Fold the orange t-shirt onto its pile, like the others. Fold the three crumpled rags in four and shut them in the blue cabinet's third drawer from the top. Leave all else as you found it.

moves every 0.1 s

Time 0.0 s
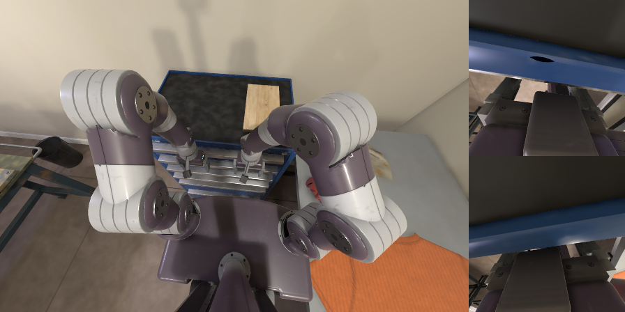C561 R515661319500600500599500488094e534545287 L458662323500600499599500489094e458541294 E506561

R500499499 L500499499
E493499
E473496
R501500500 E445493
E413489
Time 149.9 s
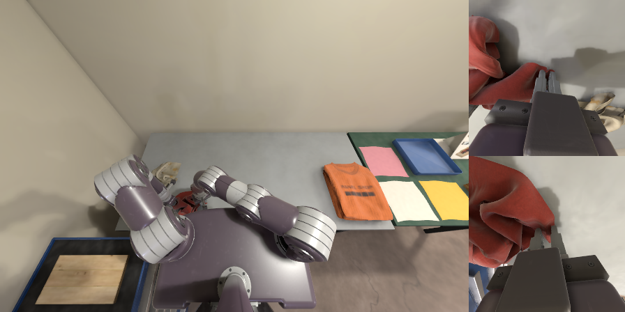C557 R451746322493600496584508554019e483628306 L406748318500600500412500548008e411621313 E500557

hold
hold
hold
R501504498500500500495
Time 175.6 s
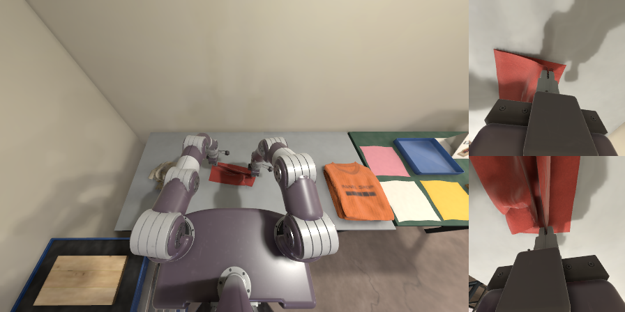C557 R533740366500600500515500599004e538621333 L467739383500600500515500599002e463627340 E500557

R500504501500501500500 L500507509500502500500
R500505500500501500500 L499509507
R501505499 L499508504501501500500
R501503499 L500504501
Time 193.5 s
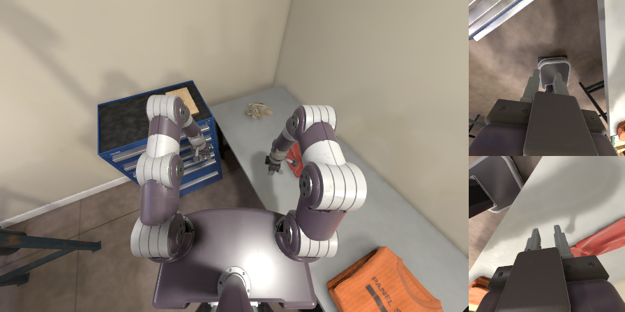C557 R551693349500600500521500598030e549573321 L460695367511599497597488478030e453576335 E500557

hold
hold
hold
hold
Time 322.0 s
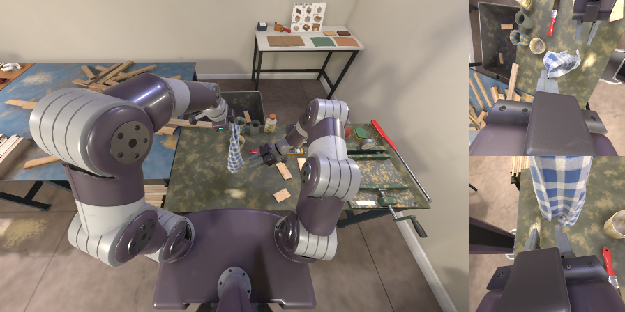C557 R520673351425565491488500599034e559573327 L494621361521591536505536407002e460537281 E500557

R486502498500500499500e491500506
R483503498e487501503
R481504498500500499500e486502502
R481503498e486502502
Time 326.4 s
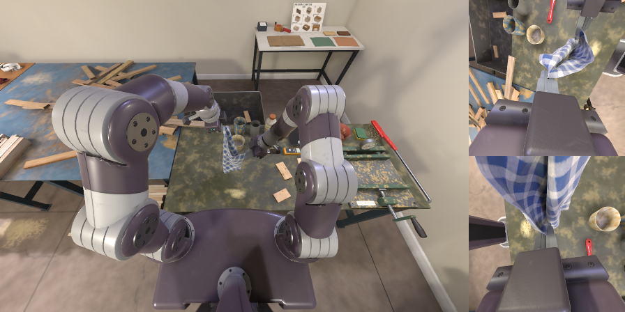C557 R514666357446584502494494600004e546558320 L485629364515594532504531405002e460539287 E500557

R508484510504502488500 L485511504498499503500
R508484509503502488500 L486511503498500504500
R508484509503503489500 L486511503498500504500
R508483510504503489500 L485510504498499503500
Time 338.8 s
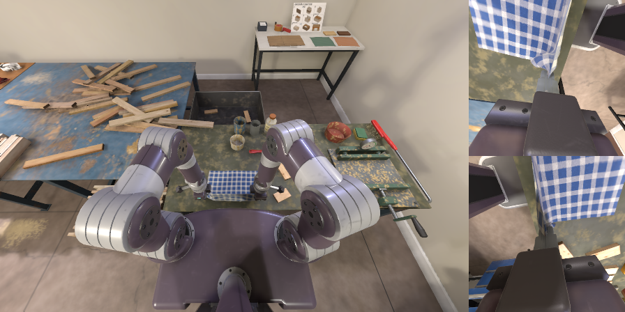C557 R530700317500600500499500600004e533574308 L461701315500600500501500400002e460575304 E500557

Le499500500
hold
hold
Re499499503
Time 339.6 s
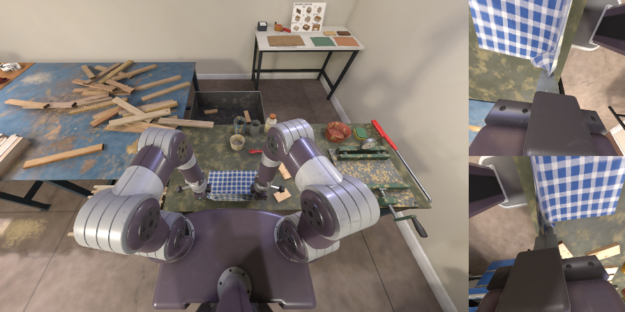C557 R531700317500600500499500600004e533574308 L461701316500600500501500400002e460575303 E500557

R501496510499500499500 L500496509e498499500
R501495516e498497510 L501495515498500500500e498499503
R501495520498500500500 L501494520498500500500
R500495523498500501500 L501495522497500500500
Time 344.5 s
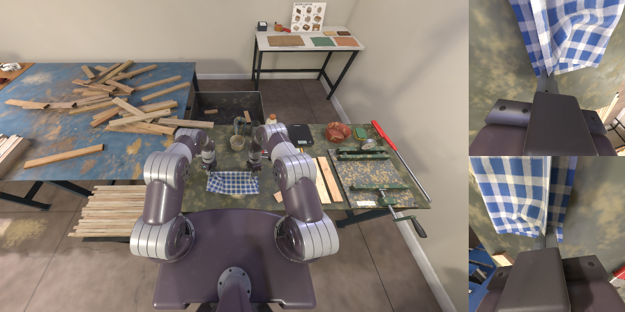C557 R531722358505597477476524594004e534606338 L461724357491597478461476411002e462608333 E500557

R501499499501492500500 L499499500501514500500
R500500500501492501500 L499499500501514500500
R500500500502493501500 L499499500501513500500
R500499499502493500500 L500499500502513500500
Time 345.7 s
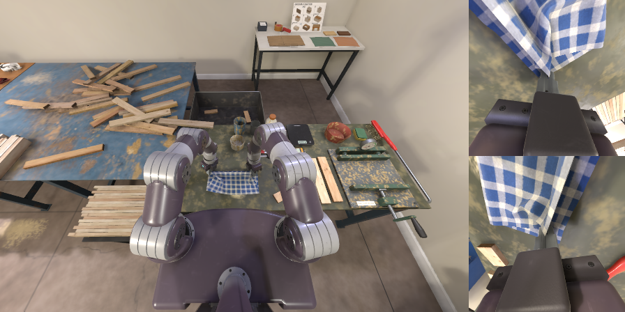C557 R531722358509598481458521588004e533605337 L461724358486598485432479430002e464607332 E500557

R501499501499500502500 L499500503499500497500
R501499502499500502500 L499500505498500496500
R500500503499500502500 L499500505498500496500
R500500503498500502500 L500499505498500496500
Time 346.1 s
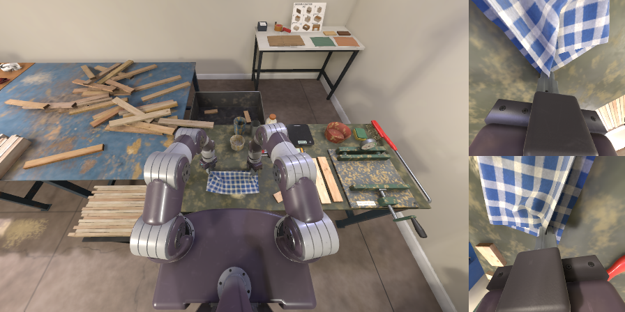C557 R532722360506598479457521588002e534606337 L460724361491598482431481430002e462608334 E500557

R501500502498500503500 L500499505498499496500
R501500502499501503500 L499499505497499495500
R501500502499501503500 L499500505497500496500
R501501502499500502500 L499500505498500496500
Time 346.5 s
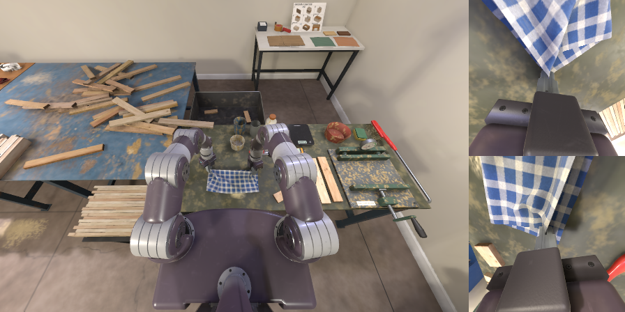C557 R532722361502597477457521588002e536607338 L460724363497597478431482430002e459611335 E500557

R501501502499500502500 L499500503498500497500
R501501501499500501500 L499499502499500498500
L499499501
hold
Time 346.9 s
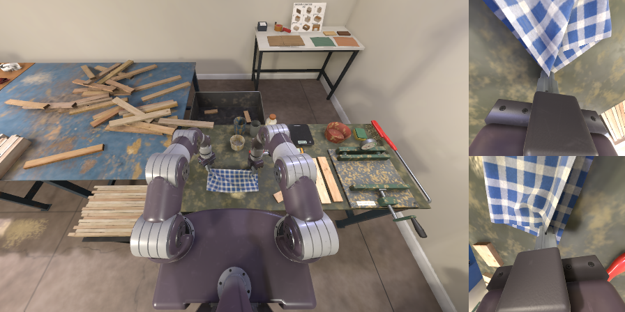C557 R532722362500597476457522587002e537608339 L460724364500597476430483430002e458613336 E500557

hold
L500499499500500500500
hold
R501501499500500500510 L500499499500500500510
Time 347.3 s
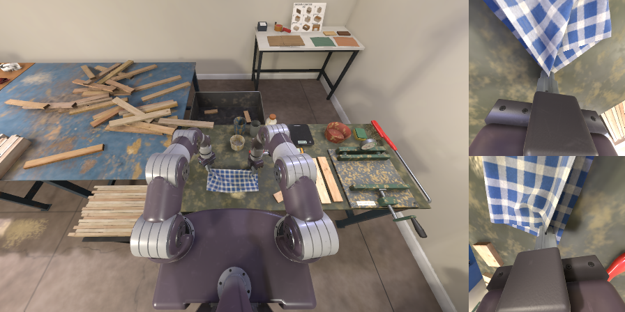C557 R532722362500597476457522588002e537608339 L460724364500597476431483430003e458613336 E500557

R500500501500500500508 L501498501500500500508
R499499503500500500516 L504497503500500500509
R498499504 L505497504
R497499504500500500512 L504497504500500500520
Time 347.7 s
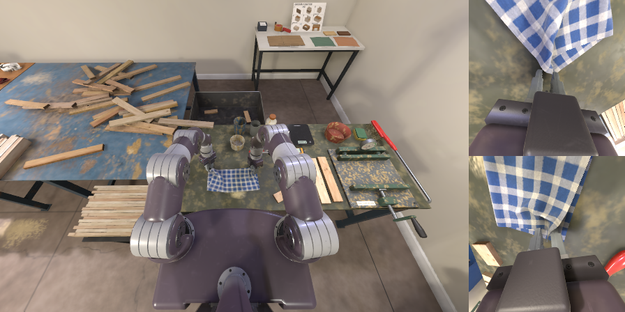C557 R531721364501597476457522588029e537609339 L461723366500597476431483430029e458613336 E500557

R497499504 L504497503
R497499504 L504497503
R497496506 L505495504
R497492507 L506491505
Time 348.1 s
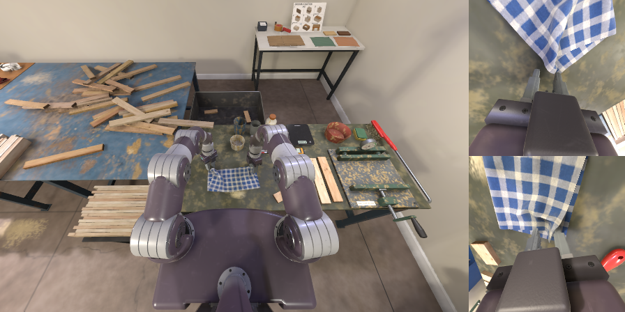C557 R530721366501597476457522588029e536609339 L463722367500597475431482430030e459613336 E500557

R498483504 L504483503
R499477500 L502477500501500500500
R499479498502503500500 L499480497502498500500
R498485497503506500500 L497485496503495501500
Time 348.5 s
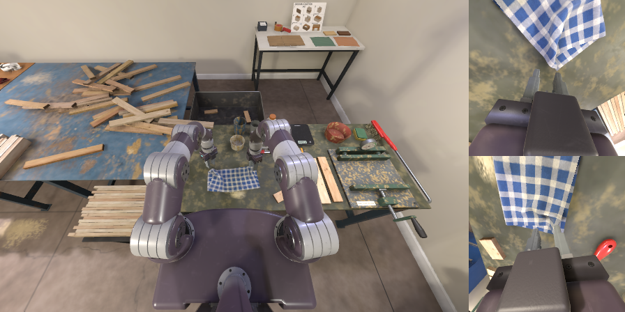C557 R529713367500598478460520589029e536603338 L463715368500597478432484428030e459606336 E500557

R497485496505510499500 L495486496505492501500
R496483496507513498500 L494483496507490501500
R495480495508514498500 L493481496508489501500
R495480494508515499500 L493480495508488502500
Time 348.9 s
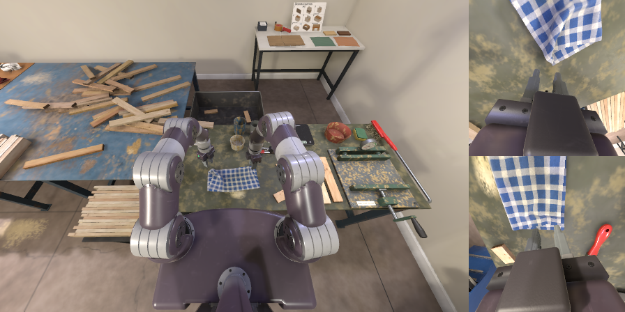C557 R528706365499599488477512597029e535592335 L461708367501599488444491418030e458595332 E500557

R495483494509515499500 L493481494508487502500
R494488495508515498500 L493483494508488502500
R494492495506516498500 L492486494506488501500
R494496494504517499503 L492487494504487501500
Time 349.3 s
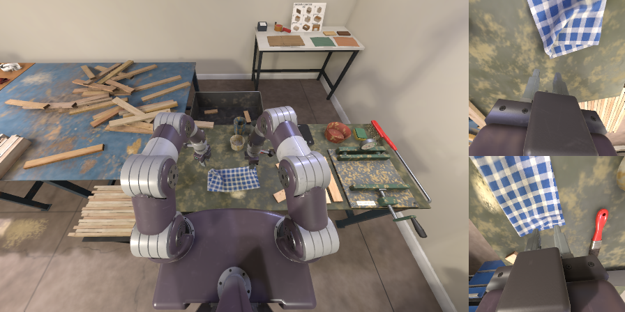C557 R525702364500600498498502600029e533584331 L458702365500600498458498409030e456585328 E500557

R493498494502517500500 L492488493502487501500
R493499493501517500500 L492488491501488500500
R493499493500517500500 L492487491500488500500
R493499492500518500500 L492487491500487500500
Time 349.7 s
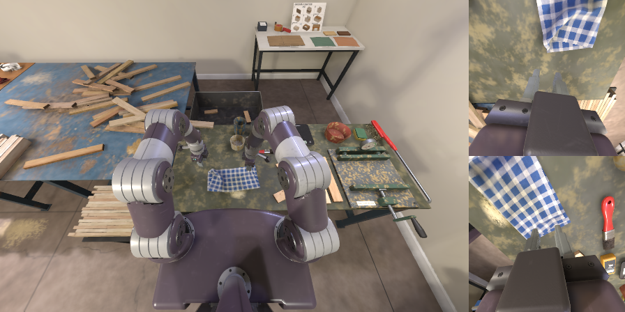C557 R522701361500600500526500597032e530582330 L454696362500600501478501402030e454579324 E500557

R492500492500518500500 L492488491499487500500
R492500493500518500503 L492489491499487500500
R492499493500517500500 L492489491500487500500
R491499493500517500500 L492489490500487500500
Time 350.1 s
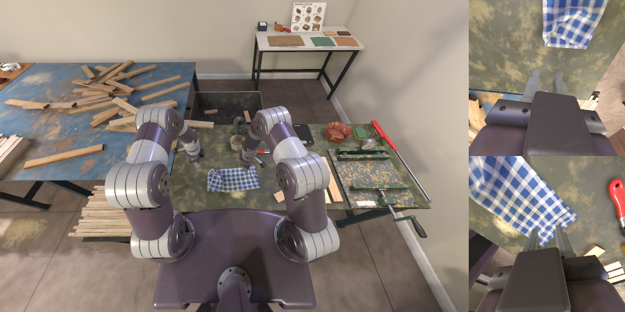C557 R519701358500600500550500586035e528582328 L451691358500600501497501400030e452575321 E500557

R491499493500518500500 L491489491500488500500
R491499493500518500500 L491490491500488500500
R491499493500517500500 L492490490500487500500
R490499493500517500500 L492490490500487500500
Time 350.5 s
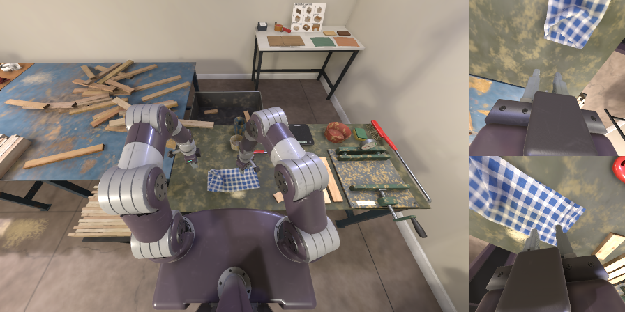C557 R514701355500600500571500570035e525581327 L447687354500600501516501401030e450570318 E500557

R490499493500518501503 L492491490499487500500
R490499493500518501500 L492492490499488500500
R489500493500518500500 L491492490500487500500
R489500493500517500500 L491493489500487500500
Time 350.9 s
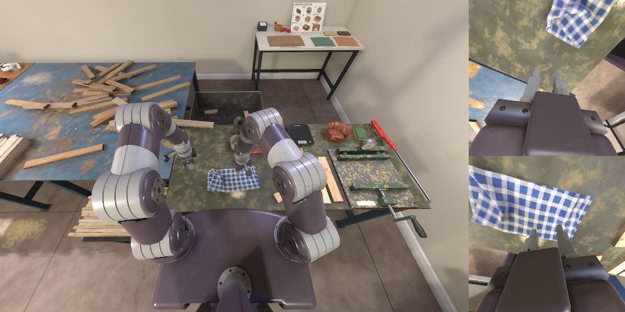C557 R510702353500600500587500549038e521581326 L443684351500600500535500406030e448567315 E500557

R489499493500517500500 L491493489500487500500
R489499493500518500500 L492494489500488500500
R488499494500518500503 L492495489500488500500e496497491
R488499494500517501500 L491496489500487500500
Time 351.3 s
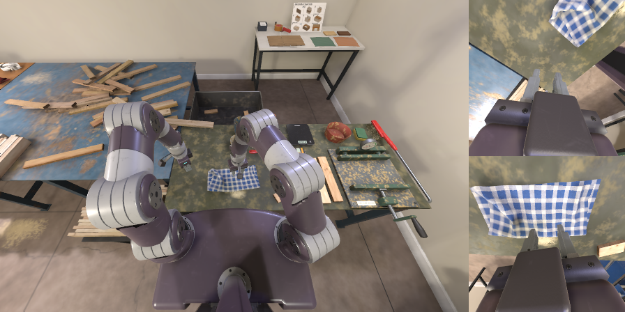C557 R505701351500600500597500525041e518580324 L439681346500600501551500414030e446563311 E500557

R489499494500517501500 L491496489499487500500
R489499494500516500500 L492496489499489500500
R491499495500513500500 L494498491500491501500
R493499496500509500500 L496499494500493501500
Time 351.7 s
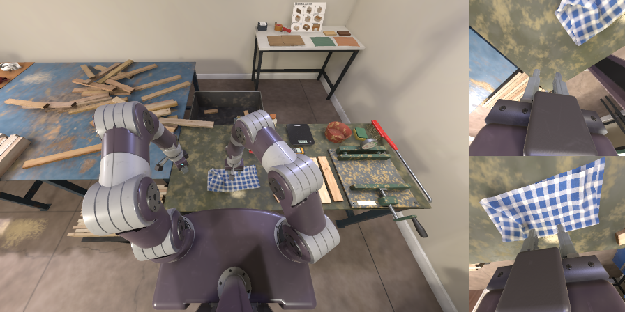C557 R500700349500600500600500504041e515580322 L436680343500600500564500423030e444562309 E500557

hold
L500499498
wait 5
R501499499
hold
hold
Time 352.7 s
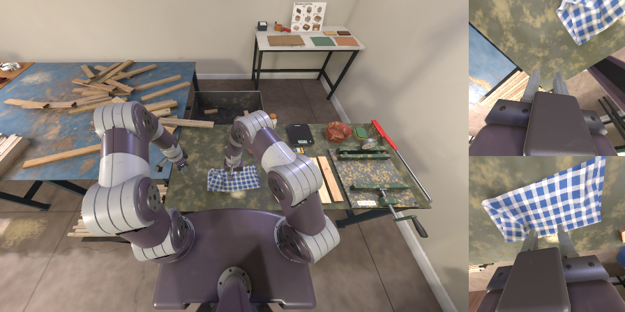C557 R500700348500600500600500502041e514580322 L436680342500600500565500424030e444562308 E500557

R500504500
R499510501500498500500
R499517502500496500500
R498522503501494501500
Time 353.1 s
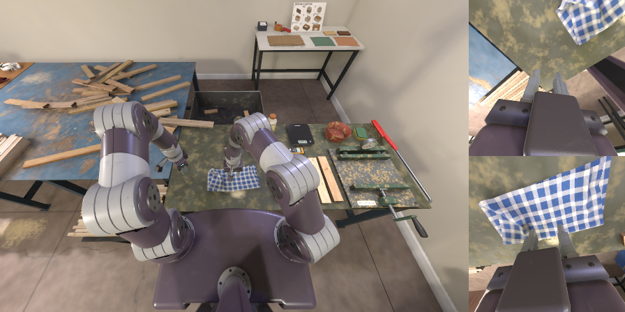C557 R499705349500600500600500505041e513584323 L436680342500600500565500424030e444562308 E500557

R499525502501494501500
R500526501500494500500
R500525500500496500500
R500524500
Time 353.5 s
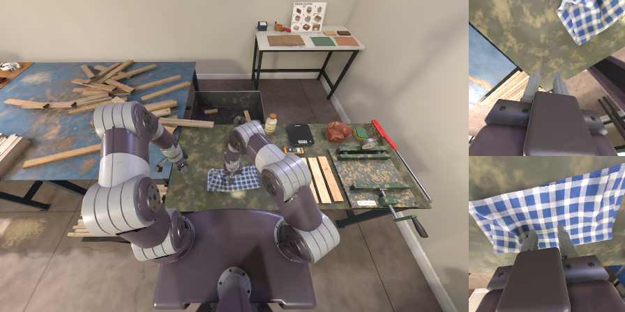C557 R498716350500600499599500513041e512595326 L436680342500600500565500424030e444562308 E500557

R501519499501499500500
R501513499
R501507499
hold
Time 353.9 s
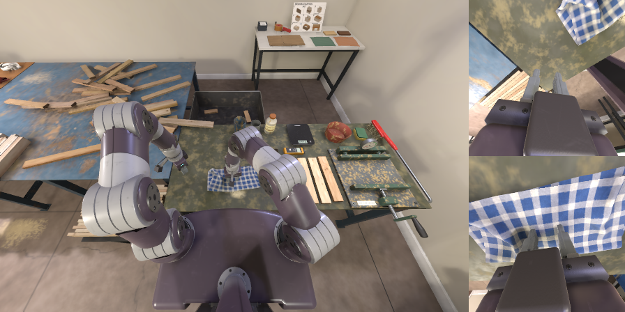C557 R498722350500600500599500514041e511601327 L436680342500600500565500424030e444562308 E500557

hold
hold
R501501499
R501502499500500500492
hold
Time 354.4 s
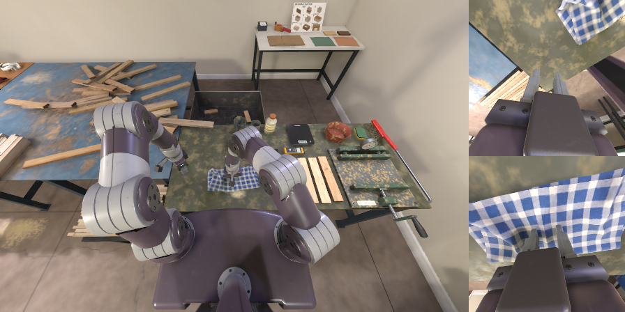C557 R498722351500600500599500514034e511601327 L436680342500600500565500424030e444562309 E500557

hold
hold
R501502499500500500494
hold
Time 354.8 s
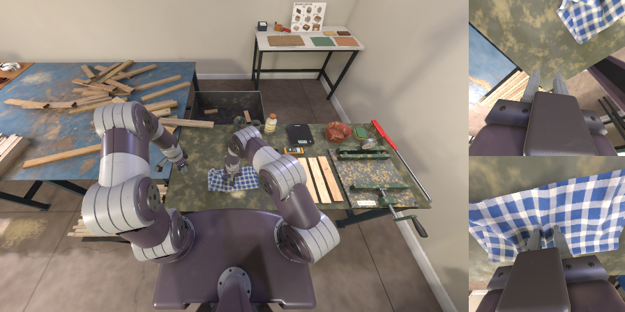C557 R498722351500600500599500514028e511601327 L436680342500600500565500424030e444562309 E500557

R501502498500500500494
hold
R501502498500500500493
hold
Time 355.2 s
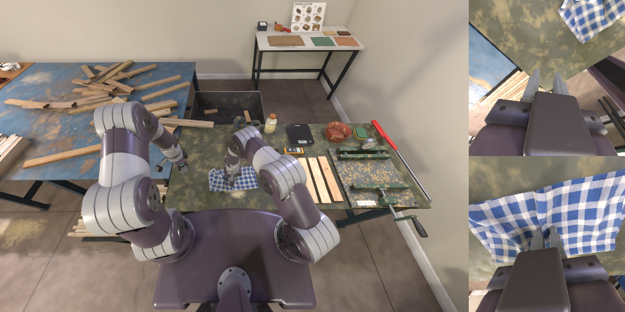C557 R498722351500600501599500513015e511601327 L436680342500600500565500424030e444562309 E500557

R501502498499500500495
hold
hold
R501502498500500500495
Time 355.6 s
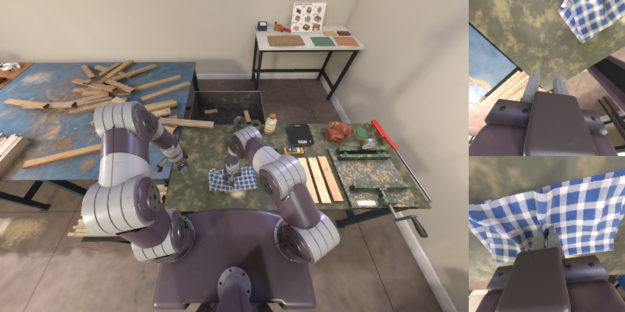C557 R498722351500600500599500513011e511601327 L436680342500600500565500424030e444562309 E500557

hold
R502502498500500500504
hold
R501502498500500500495
